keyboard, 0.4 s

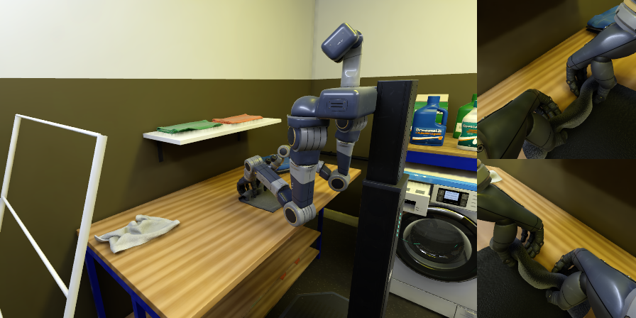R 108 533 1272, -9 97 -22, -89 2 45, 30, tips 15 23 125, 21 67 125, 4 69 125, -13 67 122, -27 74 110. L 53 535 1201, 22 97 12, 57 -2 -82, 30, tips 15 -22 125, 21 -67 125, 4 -67 125, -13 -71 121, -28 -67 109. Base. Camera 1354, -1 28 96, 100 3 0

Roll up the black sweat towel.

R> a2 r1 w1 j1 x15 thumb 0 6 0 index 0 -7 0 middle 0 -6 1 ring 0 -8 0 little 0 -6 0 L> a2 r1 w1 x16 thumb -1 -7 0 index 0 6 0 middle 0 6 0 ring 0 5 0 little 0 6 0
